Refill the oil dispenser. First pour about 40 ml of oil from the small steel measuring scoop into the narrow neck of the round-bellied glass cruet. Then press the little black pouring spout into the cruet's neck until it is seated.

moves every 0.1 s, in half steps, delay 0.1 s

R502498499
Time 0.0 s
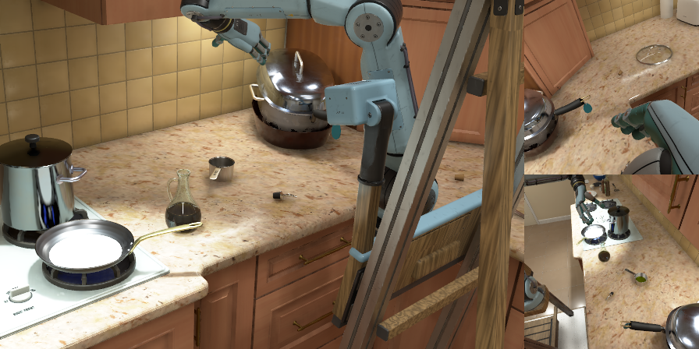C525 R488603668488567573599511506096t515488623i521606624m504606625r487607622l472604602e556566595

hold
Ri501500500r500489501l500498501
Ri502500500m501500500r500458494l502476507
Ri502500500m502500500r502437467l506446496
Rm502500500r503450448l507439468
Rl505462455
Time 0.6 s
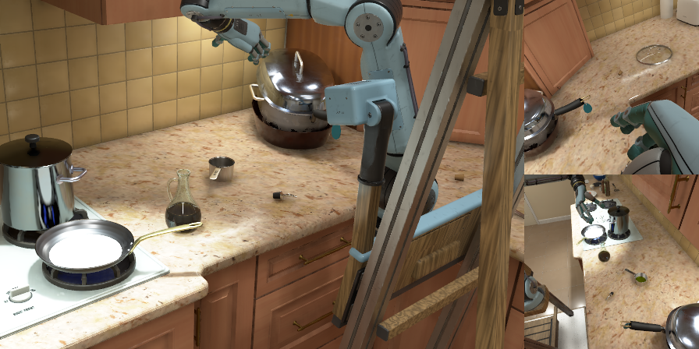C525 R488603668488567573599511506096t515488623i523605624m505606625r488562613l474576609e556566595

Rl501489465
Rl500500486
Rr500501495l501500495
R502504504l501501497
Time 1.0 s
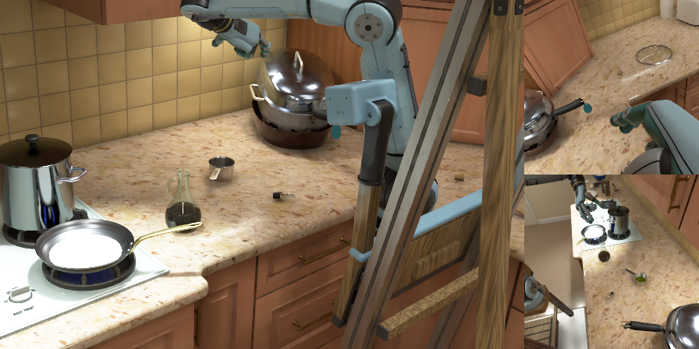C525 R488603668488567573599511506096t515488623i523606624m506606625r490539571l478538563e556566595

R499512512497498499500r500500498l501500499
R495528527495494498500r500500499l500501499
R491546542492492497500
R489564558489488496500
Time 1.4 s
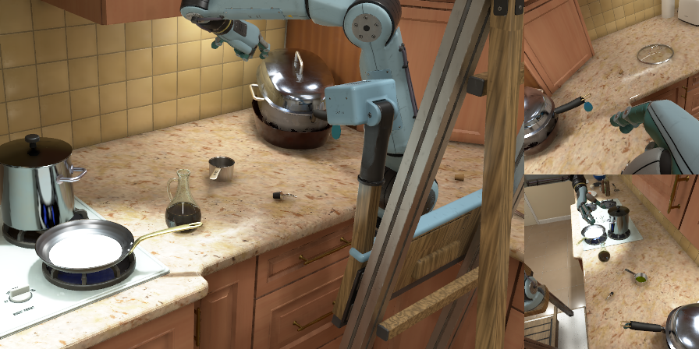C525 R488605670487568572599511507096t515488623i523606624m506606625r490540567l479538561e555566595

R485578568488486497500
R483588574485486496500
R481594575483486497500e447520513
R482596572482484495500e446522516
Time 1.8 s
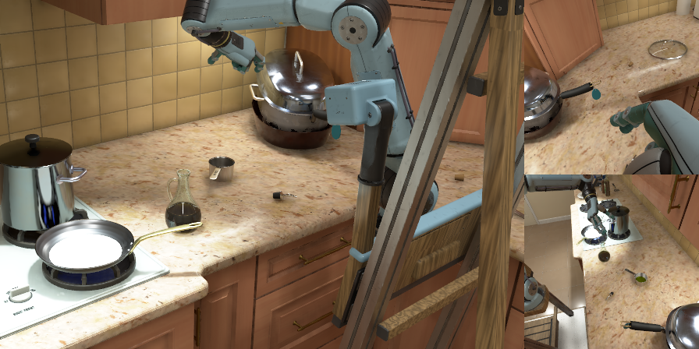C525 R485619681484574566599509514096t515488623i523606624m506606625r490540566l479539560e549568598

R483598569485484496500e446524520
R485600568485484496500e444526528
R484600567485484496500e446528536
R484600567483484497500e451526551
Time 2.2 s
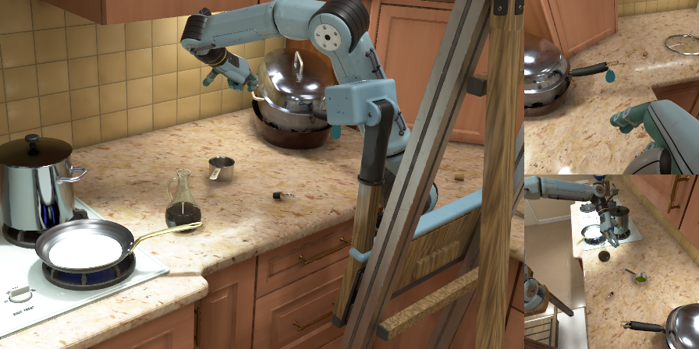C525 R481637694481581556597508522096t515488623i523606624m506606625r490540566l479539560e538573601

R485602564482484495500e460524567
R487604563484484494500e467522581
R486604561485484496500e470526584
R487604559485484496500e471530586
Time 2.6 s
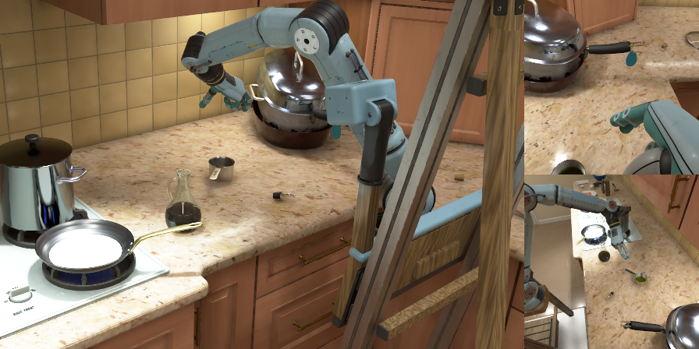C525 R478656705479587545595507531096t515488623i523606624m506606625r490540566l479539560e530577612

R489606558483484497500e469536580
R492608554483484497500e472538583
R495610551485486496500e473542581
R498604545488488497500e479542578
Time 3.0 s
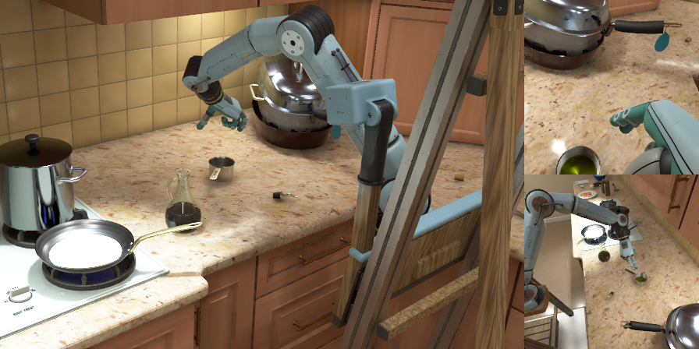C525 R475676716478591534592508539096t515488623i523606624m506606625r490540566l479539560e524584627

R500594538490490498500e480540566
R502574528493492499500e482534548
R504554518e485526529
R504530509e491516513
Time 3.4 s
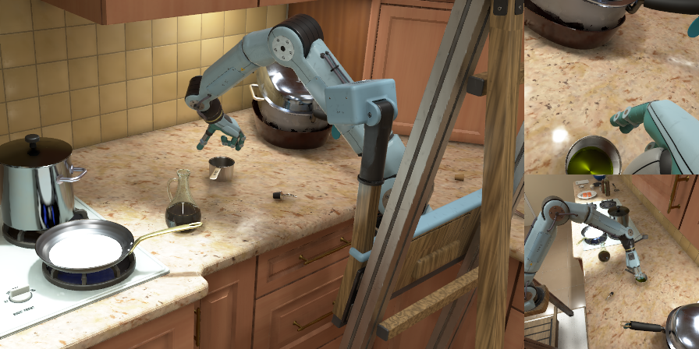C525 R475694723477594527589509544096t515488623i523606624m506606625r490540566l479539560e520591639

R503512503e495506504
Re498502501
hold
hold
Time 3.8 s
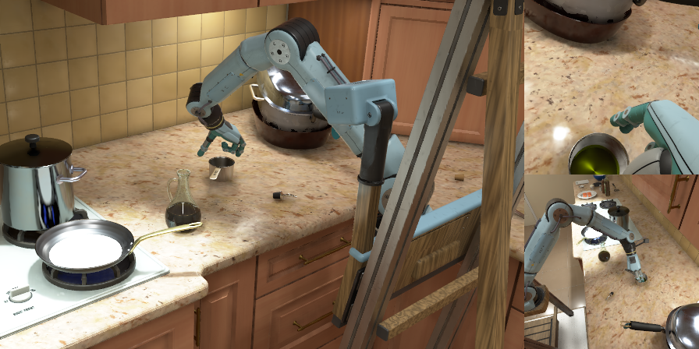C525 R475698724477594526589509545096t515488623i523606624m506606625r490540566l479539560e519593641

hold
hold
R501496497
R501494497
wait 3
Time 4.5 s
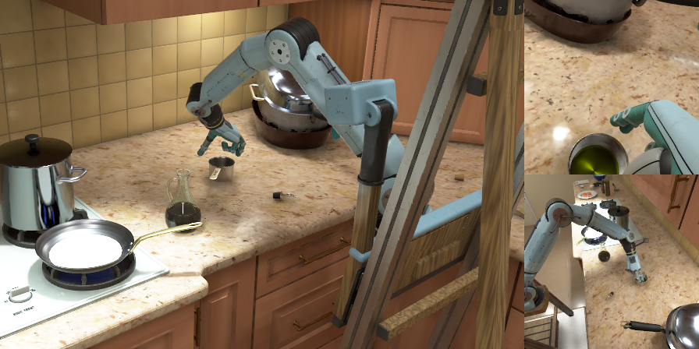C525 R475698724477594526589509545096t515488623i523606624m506606625r490540566l479539560e519593641

R505506502
R510516507498500501500
R514532511
R514542511
R510550508
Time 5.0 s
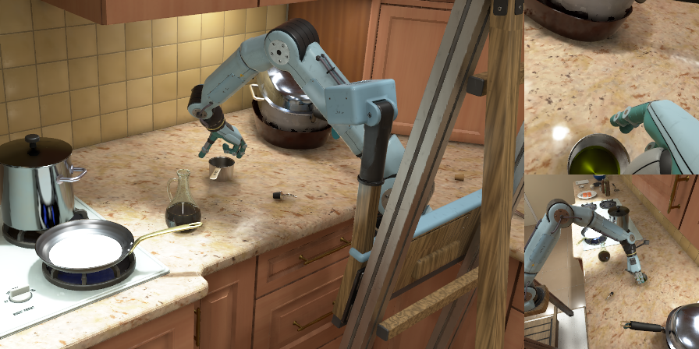C525 R476701725477594525589510545096t515488623i523606624m506606625r490540566l479539560e519594642

R505550502
R502542499e488520517
R502530499e497514517
hold
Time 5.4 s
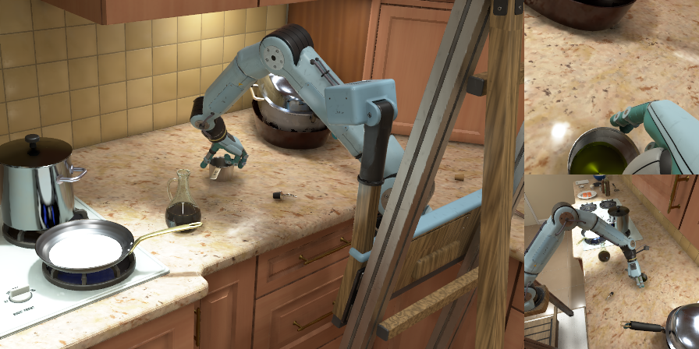C525 R477710726477594525589510545096t515488623i523606624m506606625r490540566l479539560e516598645

hold
R501500497
Rt500502500i500495501m500498500
Rt500505501i500492501m500495500
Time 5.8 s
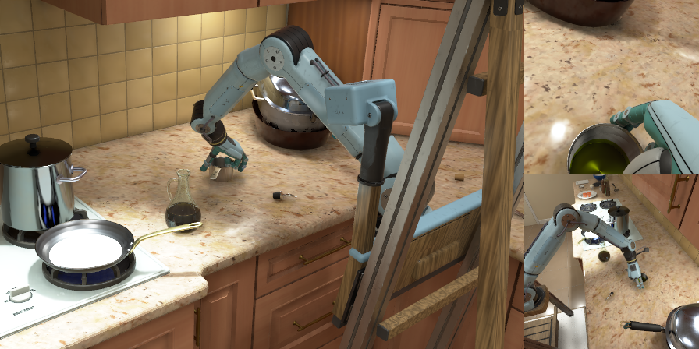C525 R478711726477594525589510545096t515488623i523606624m506606625r490540566l479539560e516599647

Rt500508501i500490501m500492500
Rt500510501i501490500m500490500
Rt500510500i501490500m500489500
Rt500510500i500490500m500489500
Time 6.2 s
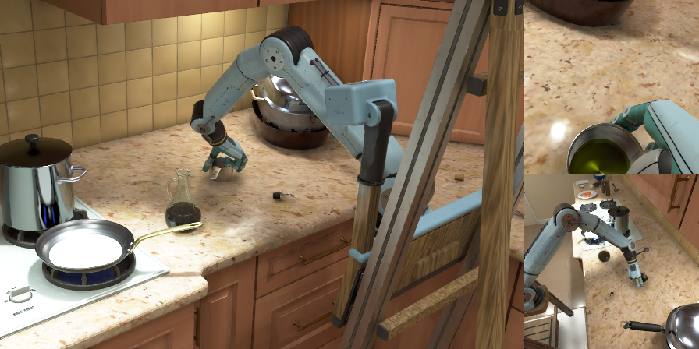C525 R478712726477594525589510545084t515496624i523594626m506598625r490540566l479539560e516599647

Rt500510500i499500500m500489500
Rt500503500i500499500m501500500
Rt501509501i500496500m501500500r500500499l500500498
Rt501514500i500492500m500497499r500500497l500500497
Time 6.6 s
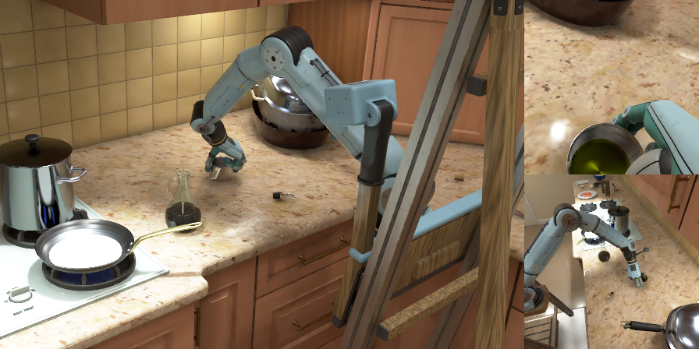C525 R478712726477594525589510545072t515502624i524590625m506589625r490540566l479539560e516599647

Rt501516500i499491500m499494499l501500497
Rt500516500i499490500m499493499r500500497l501501497
Rr500500497
Rl500500498
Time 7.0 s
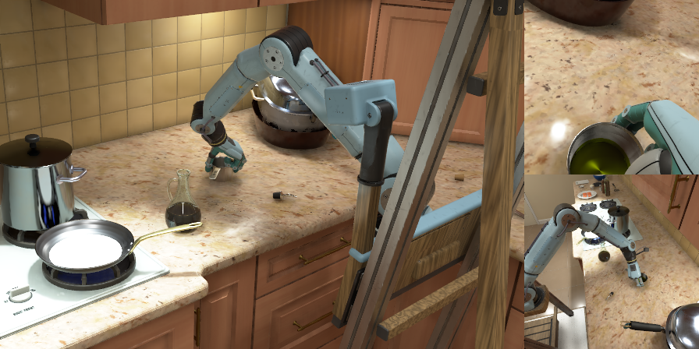C525 R477712726477594525589510545070t515504624i524589625m506589625r490540562l479539556e516599647

Rr500500497l500500498
hold
R501496497m500494500r500501497l500501498
R500488496500498500500
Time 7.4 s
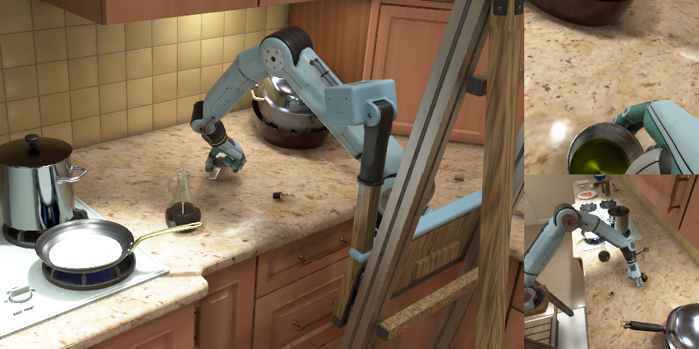C525 R477712726477594525589510545070t515504624i524589625m506589625r490540559l479540554e516599647

R499476489500496500500
R500454480500490500500r499501499l500501498
R499434470500484500500
R500416456501476502500
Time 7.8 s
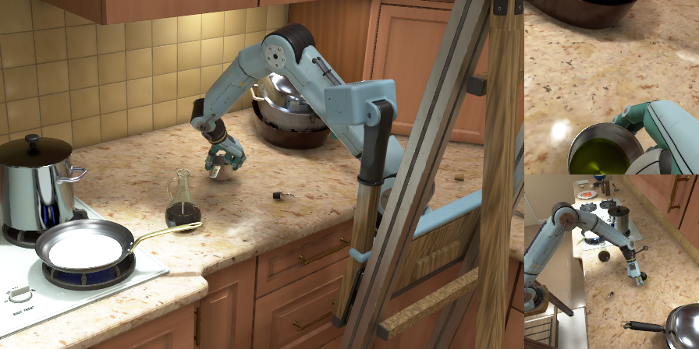C525 R477708725477594524588510547070t515504624i524589625m506589625r490541557l479541552e518596645

R498410444500468500500t501516500r500501499
R497408435499464498500
R494414430498460496500
R495420426498460492500e560444448
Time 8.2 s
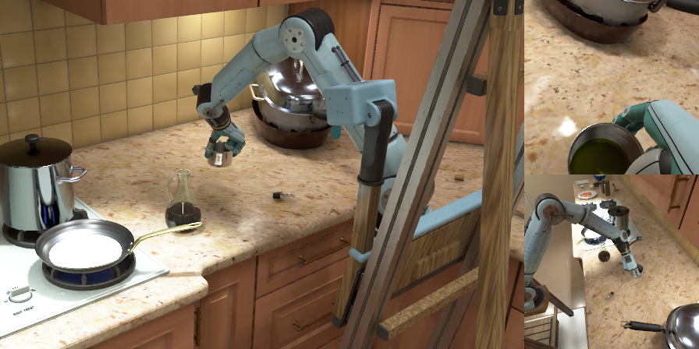C525 R476693716473594520578510562070t515504624i524589625m506589625r490542556l478541551e528584638

R493428422498460486500e552452450
R492434420496462482500
R491440418495462480500
R491446418494464478500
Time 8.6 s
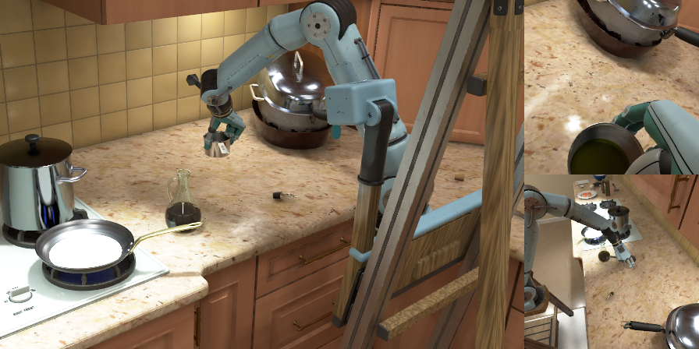C525 R475680702476596512561506579070t515504624i524589625m506589625r490542556l478541551e538575629

R490450416494464477500
R489454413494464477500
R491456412492464477500
R490460410490464478500
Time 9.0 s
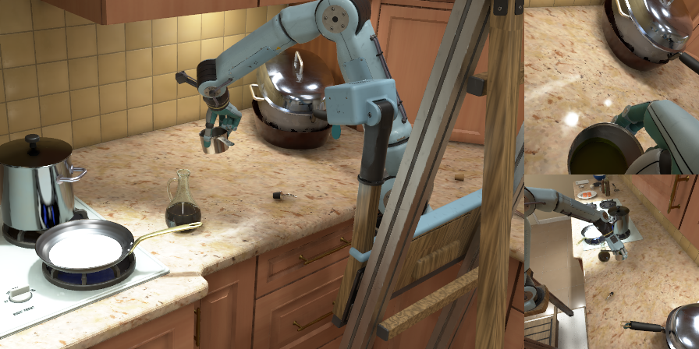C525 R474672687487599504542501591070t515504624i524589625m506589625r490542556l478541551e545571624

R490464410487466477500
R489470408487466477500
R489472408487468477500
R487478405487470475500
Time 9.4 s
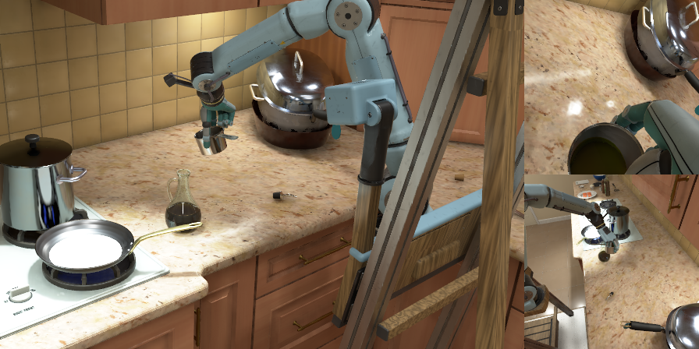C525 R472666670502600496521503598070t515504624i524589625m506589625r490542556l478541551e549568620

R488484402487474475500
R488492407489480476500
R490498416493486479500
R492502435495492485500
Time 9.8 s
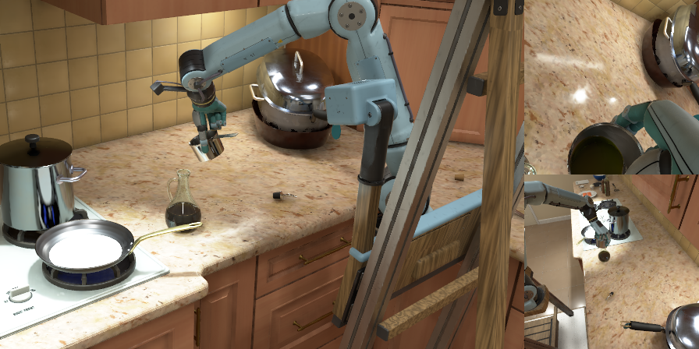C525 R470663653517598490506509599070t515504624i524589625m506589625r490542556l478541551e548568617

R495502456498498490500
R498500477
R499500489499500498500
hold
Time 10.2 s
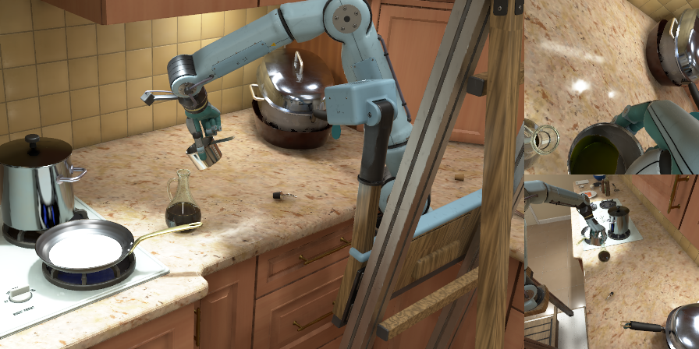C525 R469663644525596489503510599070t515504624i524589625m506589625r490542556l478541551e545570616

hold
hold
hold
hold
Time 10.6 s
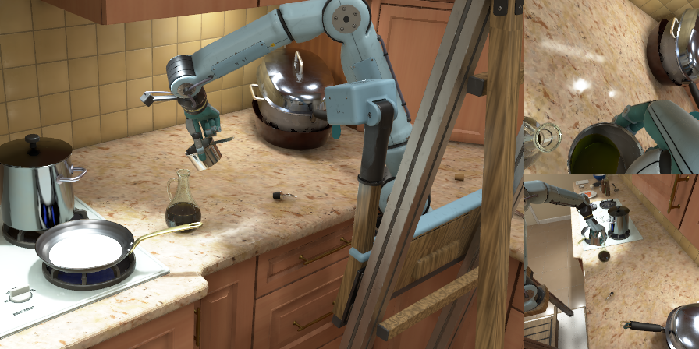C525 R469663644525596489503511599070t515504624i524589625m506589625r490542556l478541551e545570616

R503498501
Rt502516500i499490500r500501500
hold
hold
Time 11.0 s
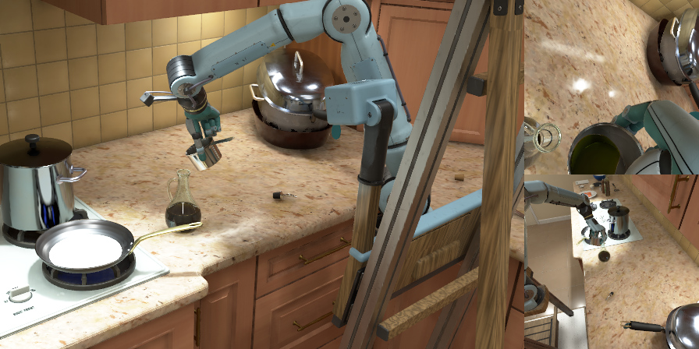C525 R469663644525596489503511599070t515504624i524589625m506589625r490542556l478541551e545570616

hold
hold
hold
hold
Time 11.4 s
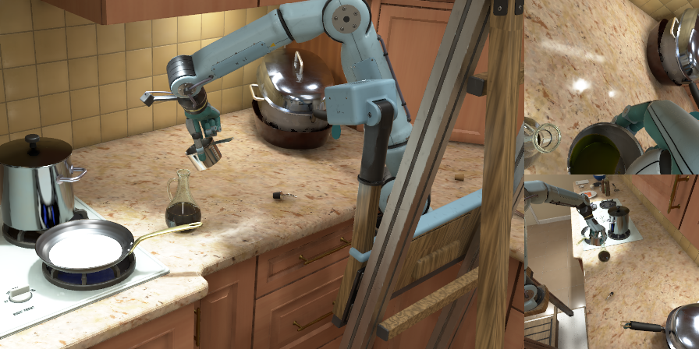C525 R469663644525596489503511599070t516504624i524589625m506589625r490543556l478541551e545570616

hold
hold
R502500499501500497500
R500502500502500495500
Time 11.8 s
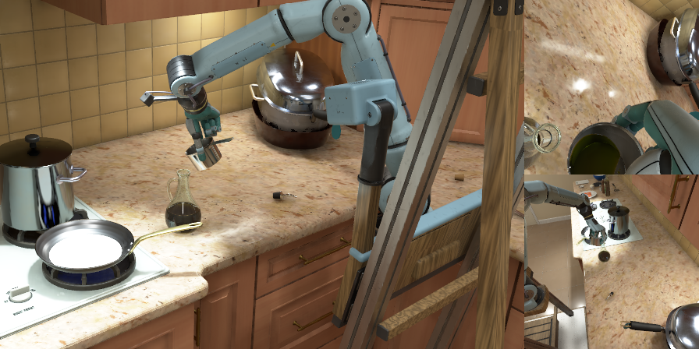C525 R469663644525596489503511599070t516504624i524589625m506589625r490543556l478541551e545570616

R498506501502498490500t500516499e478510495
R495510502501498488500
R494514501502498486500
R495516502503498483500
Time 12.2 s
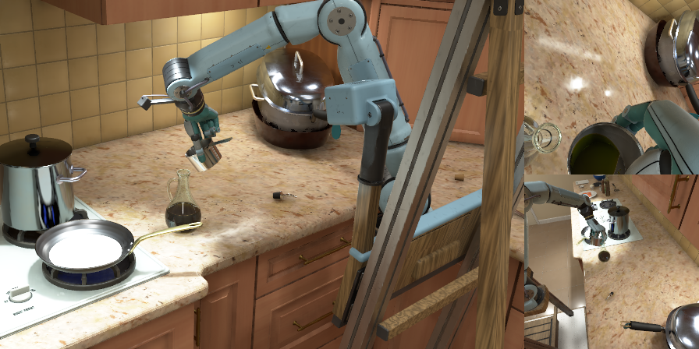C525 R469665644530595490503510600070t515504624i524589625m506589625r490543556l478541551e542571616

R495514502503498483500
R495514502502498481500
R494512501503498483500
R494512501502498486500
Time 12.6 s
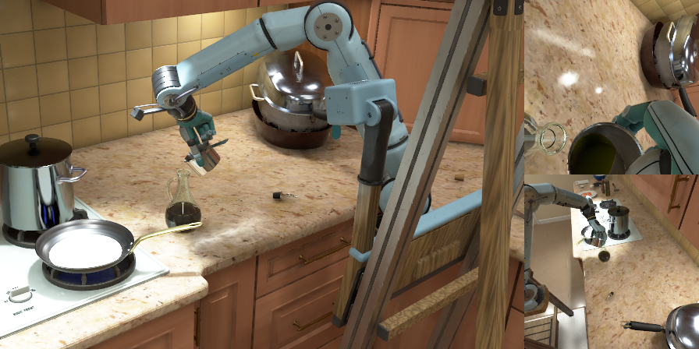C525 R468668645540591492503508600070t515504624i524589625m506589625r490543556l478541551e535575616

R496506500501498488500
R498502501501500488500t499515500
R500498500500500491500
R498498501500500491500
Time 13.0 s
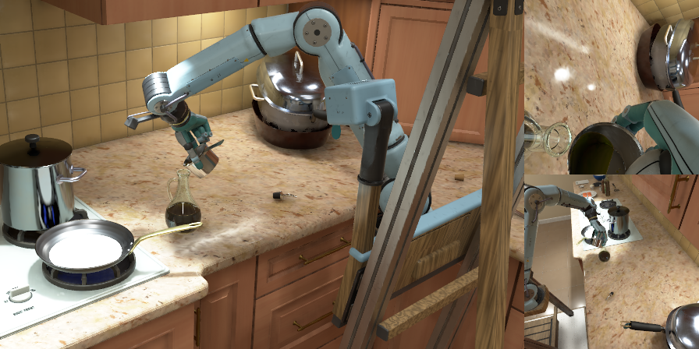C525 R467669645548588493502506600070t515504624i524589625m506589625r490543556l478541551e530578617

R500496500
hold
hold
hold
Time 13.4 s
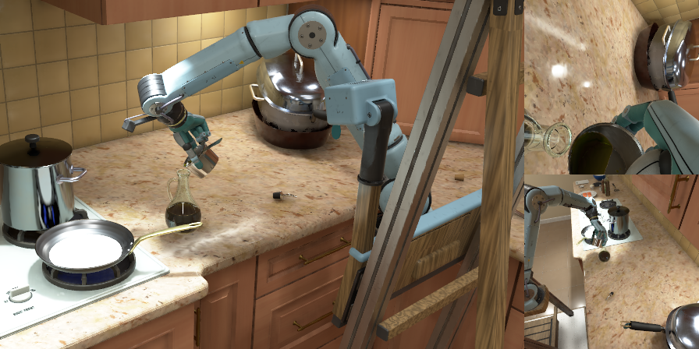C525 R467669645551586494503506600070t514504624i524589625m506589625r490543556l478541551e528579617

hold
hold
hold
hold
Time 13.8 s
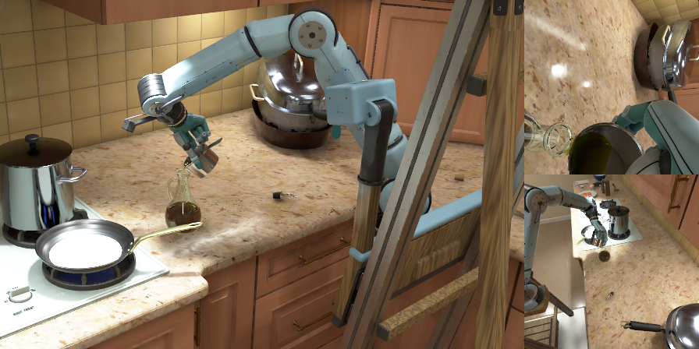C525 R467669645551586494503506600070t514504624i524589625m506589625r490543556l478541551e528579617

R502498499501500497500
R499496498500500496500
R499496498499500494500
R499496498499500494500
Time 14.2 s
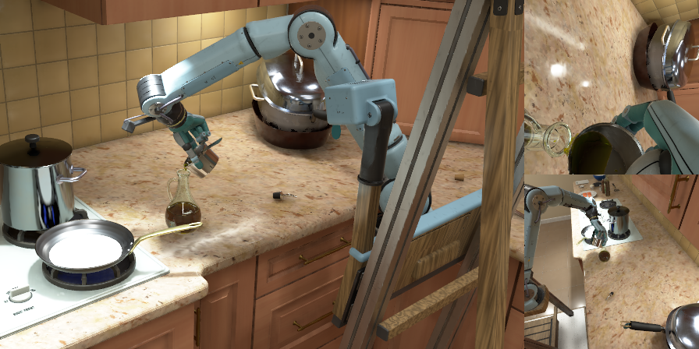C525 R467669645552585494503506600070t514504624i524589625m506589625r490543556l478541551e527580617

R500498500
R500498500500500496500t501516500
R500498500500500496500
R502498499500500496500
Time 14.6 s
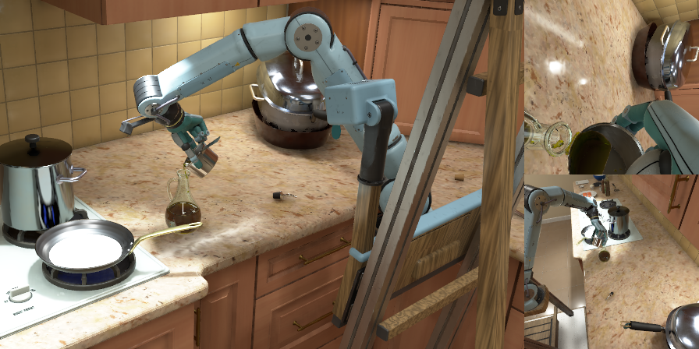C525 R466669645555583493503506600070t514504624i524589625m506589625r490543556l478541551e526581617

R502498499
R502498499501500497500
R500498500500500496500
hold
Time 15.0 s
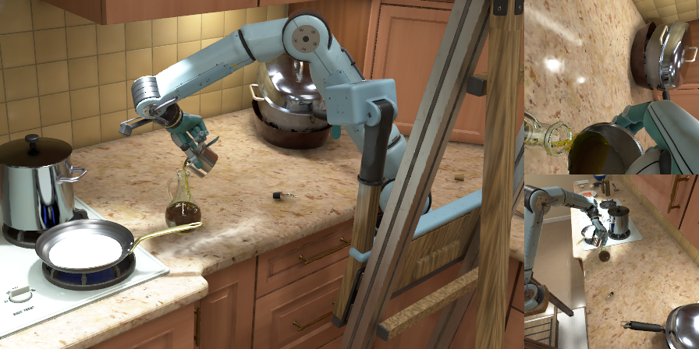C525 R466669645557582494503506600070t515504624i524589625m506589625r490543556l478541551e525582617

R499498498500500496500
hold
R501496497501500497500
R502496499501500497500
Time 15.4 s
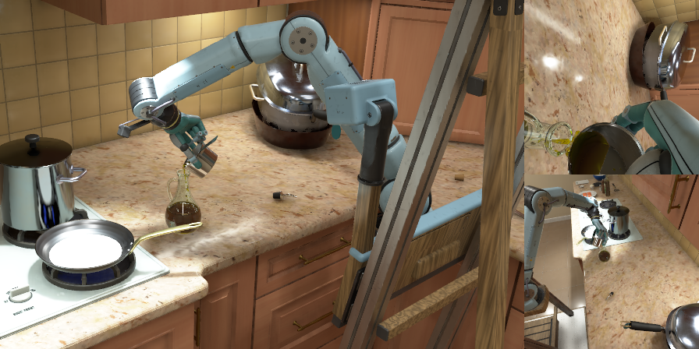C525 R466669645559580494503506600070t515504624i524589625m506589625r490543556l478541551e523583617

hold
R500498500501500497500
R500498500498500496500
R500498500498500496500
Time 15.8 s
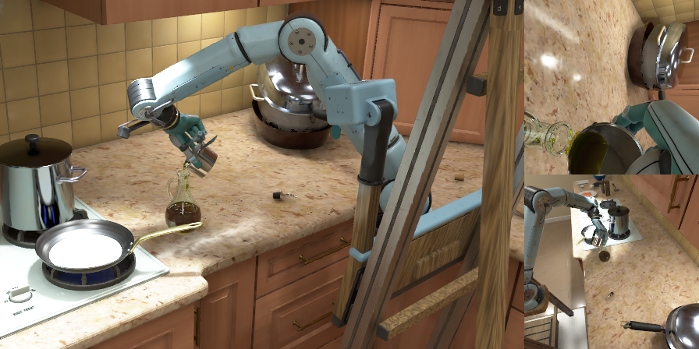C525 R466669645560580494503505600070t515504624i524589625m506589625r490543556l478541551e522583617

R502498499500500496500
hold
R501496497501500497500
R501496497501500497500
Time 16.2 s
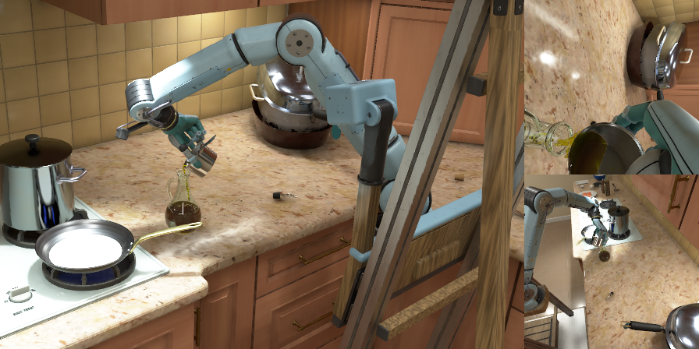C525 R466669645562578494503505600070t515504624i524589625m506589625r490543556l478541551e521584617

hold
R500498500498500496500
R500498500498500496500
R500498500500500496500
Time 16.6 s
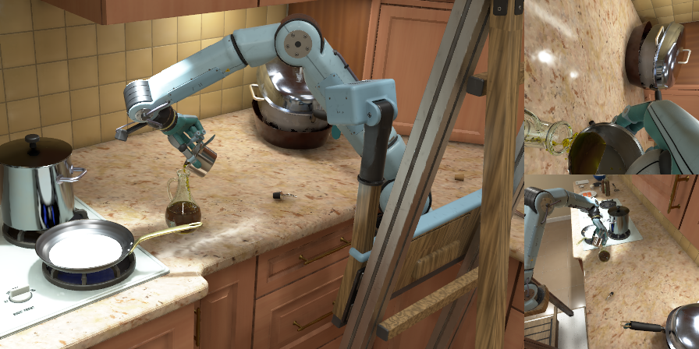C525 R466669645564577494503505600070t515504624i524589625m506589625r490543556l478541551e521585617

hold
R502496499500500496500
hold
R500498500500500496500
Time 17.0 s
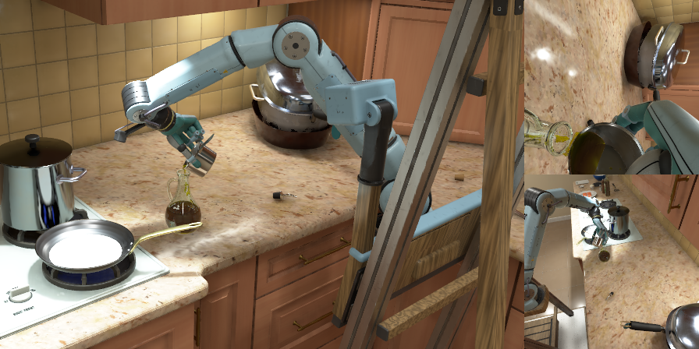C525 R466669645565575494504505600070t515504624i524589625m506589625r490543556l478541551e519586617

hold
R499498498500500496500
hold
R501498497500500496500
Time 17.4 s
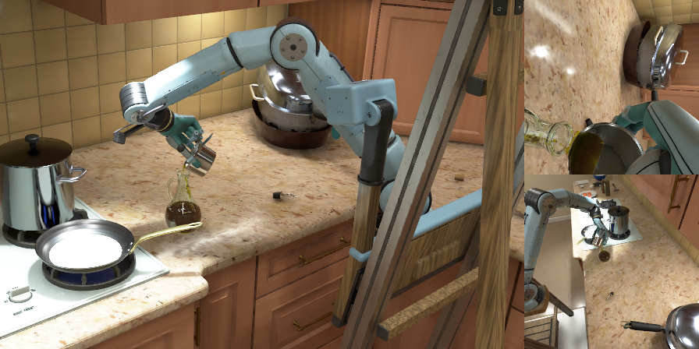C525 R465669645567574494504505600070t515504624i524589625m506589625r490543556l478541551e518587617

R502498499
R500498500500500496500
hold
R500498500500500496500
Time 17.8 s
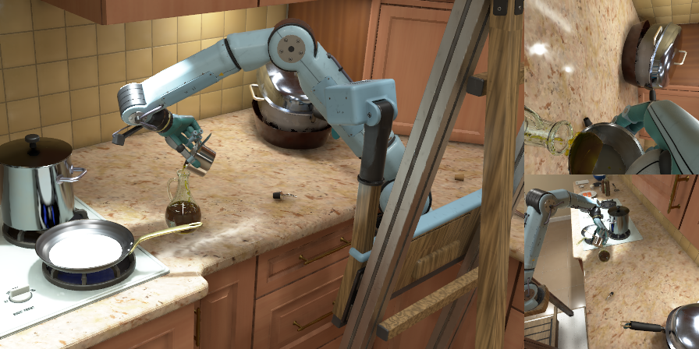C525 R465669645569572494504505600070t515504624i524589625m506589625r490543556l478541551e517588617

hold
R499498498500500496500
R499496498500500496500
R499496498500500496500
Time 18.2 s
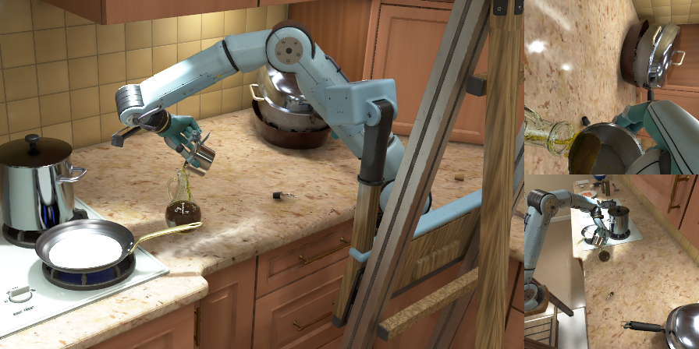C525 R465669645571570494504505600070t515504624i524589625m506589625r490543556l478541551e516589618

R502496499500500496500
hold
R500498500500500496500
R500498500500500496500
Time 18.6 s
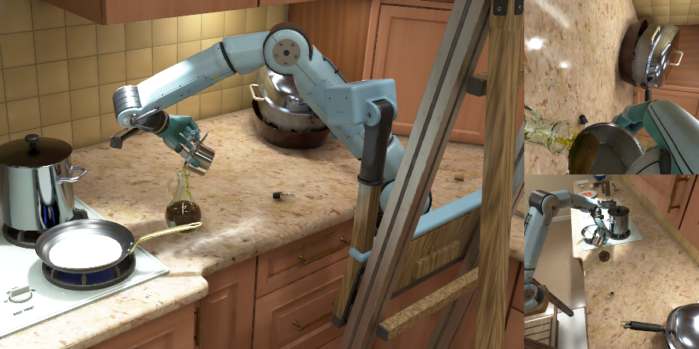C525 R465668645573568494504505600070t515504624i524589625m506589625r490543556l478541551e515590618

R500498500500500496500
R502498499500500496500
R501498497500500496500
R499498498500500496500
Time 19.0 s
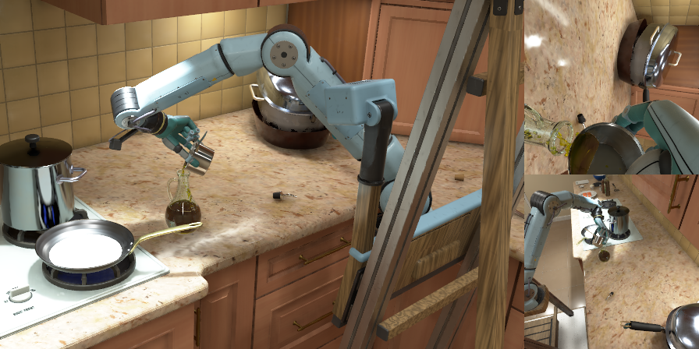C525 R465668645575566494504504600070t515504624i524589625m506589625r490543556l478541551e514591618

R500496500500500496500
R500496500500500496500
R500498500500500496500
R499498498500500496500
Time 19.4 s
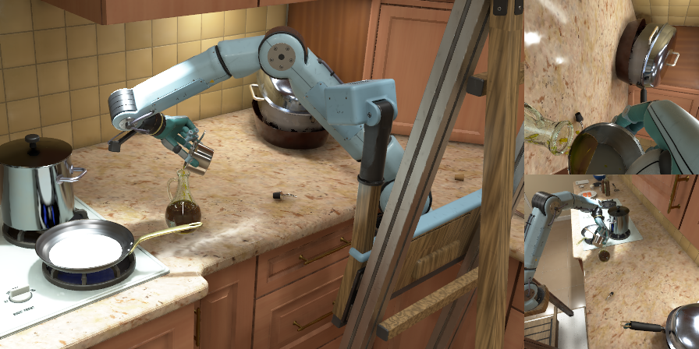C525 R464668645576564494504504600070t515504624i524589625m506589625r490543556l478541551e512592618

R500498500500500496500
R500498500499500494500
R502498499501500493500
R501498497
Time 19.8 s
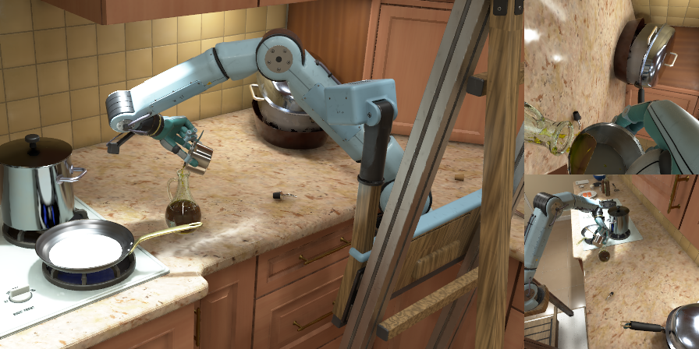C525 R464668645578562494504504600070t515504624i524589625m506589625r490543556l478541551e511594618

R499496498500500496500
R500498500500500496500
hold
hold
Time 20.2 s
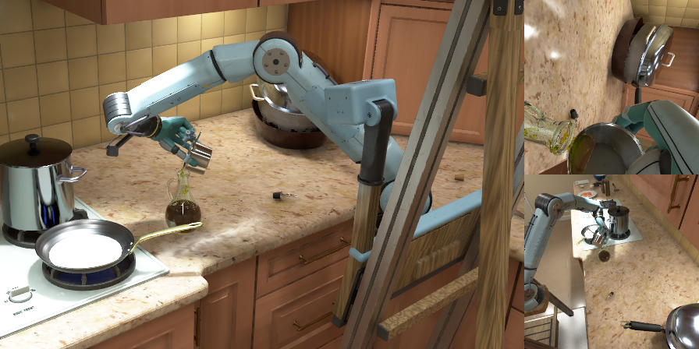C525 R464668645580559494505504600070t515504624i524589625m506589625r490543556l478541551e510595618

R504496498501500506500t502516500
R508496498500500513500
R511496499498500521500
R513498499498500525500
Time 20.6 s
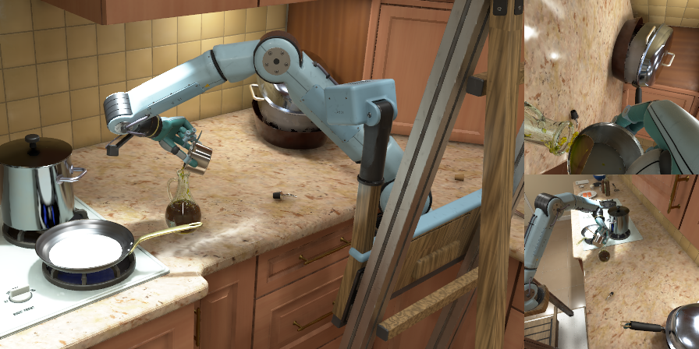C525 R464668645579561494505503600070t516504624i524589625m506589625r490543556l478541551e511594618

R513498499499500527500
R513496499499500527500
R511494499499500527500e542462492
R513492499500500529500t499516500
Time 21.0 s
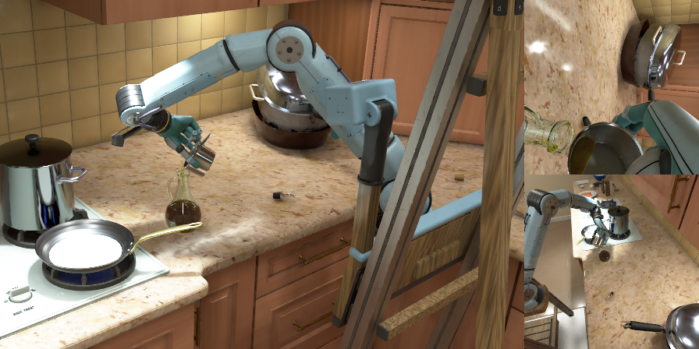C525 R465669645569572494504505600070t516504624i524589625m506589625r490543556l478541551e518587618

R513488499499500531500
R515486500501500535500
R515484500500500538500
R517482499498500538500
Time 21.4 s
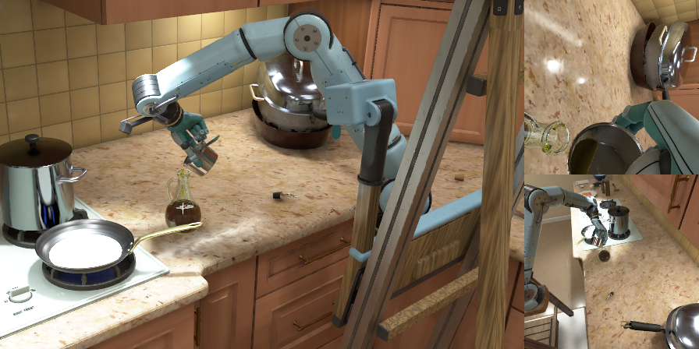C525 R467668645554584494503506600070t515504624i524589625m506589625r490543556l478541551e527580617

R518482501498500538500
R516482501499500536500
R513486499500500529500
R508490498500500520500
